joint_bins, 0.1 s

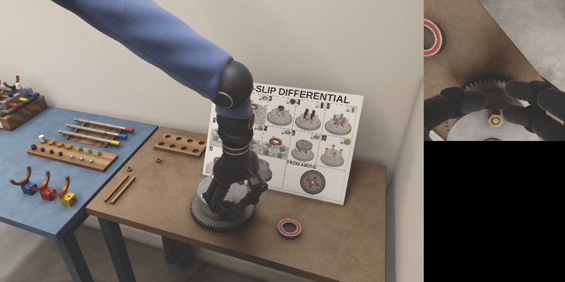R joints 123 15 116 112 47 18 44, 477 -756 878, 0 0 -100, -17 98 0, 18, tips 0 -20 158, 15 21 160, -15 20 160. Torso joints 617. Base. Camera -131 -588 1524, 81 -15 -57, -22 -97 -6

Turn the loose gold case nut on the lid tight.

128 128 129 125 128 129 130 33 128 127 128 128 128 128 128 128 128 128 128 128 128
